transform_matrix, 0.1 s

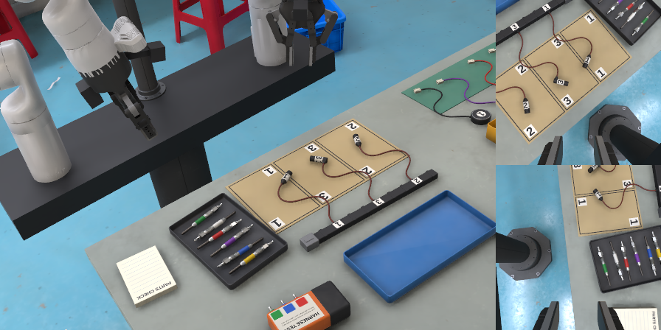R 445 -214 217, 3 25 -97, 99 -17 -1, 36. L 460 123 205, 11 -22 -97, -67 -74 9, 30. Camera 1265 -492 794, -67 38 -64, 58 80 -14
right matrix: 0.169 0.985 0.033 0.445 0.952 -0.172 0.251 -0.214 0.253 -0.011 -0.967 0.217; gripper: 0.036
left matrix: 0.732 -0.672 0.114 0.460 -0.640 -0.735 -0.222 0.123 0.233 0.090 -0.968 0.205; gripper: 0.030

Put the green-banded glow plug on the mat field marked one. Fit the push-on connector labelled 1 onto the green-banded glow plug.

right matrix: 0.084 0.996 0.015 0.466 0.938 -0.084 0.336 -0.216 0.336 -0.014 -0.942 0.172; gripper: 0.014
left matrix: 0.627 -0.763 0.160 0.477 -0.707 -0.643 -0.294 0.099 0.327 0.071 -0.942 0.163; gripper: 0.022
